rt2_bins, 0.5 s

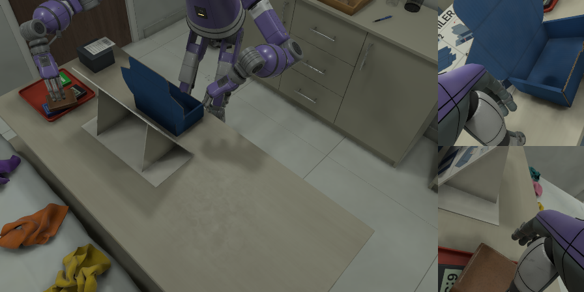R 601 -352 95, 0 0 -100, 67 75 0, 96, tips 15 -12 123, 21 106 124, 4 106 125, -12 107 122. L 481 261 137, 1 0 -100, -58 81 0, 32, tips 15 -23 124, 21 -70 125, 4 -71 125, -13 -71 122. Base. Camera 1415 625 1121, -60 -22 -77, -38 92 3

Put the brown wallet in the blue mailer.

0 129 128 87 128 128 128 0 128 128 128 128 128 128 128 128 128 128 128 128 128 128 128 128 128 128 169 128 128 128 128 128 128 128 128 128 128 128 128 128 128 128
